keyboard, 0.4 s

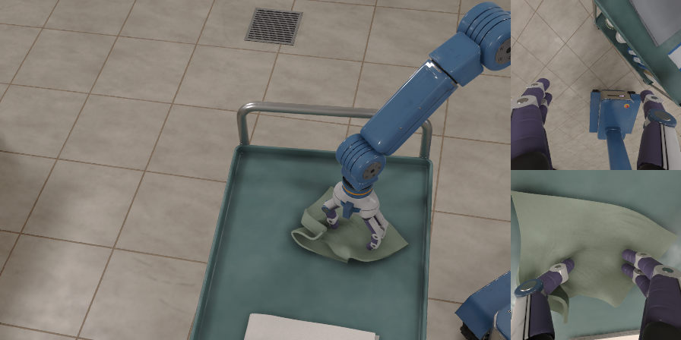R 94 1432 1021, -5 100 2, 86 5 -50, 70, tips 0 -41 146, 12 46 147, -12 46 147. L 349 1435 607, 0 100 0, -53 0 85, 126, tips 0 75 145, 12 -74 147, -12 -74 147. Camera 2261, -6 77 64, 100 7 0

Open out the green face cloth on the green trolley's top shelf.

R> a5 w3 l1 z21 thumb 0 -9 -1 index 0 4 0 middle 0 4 0
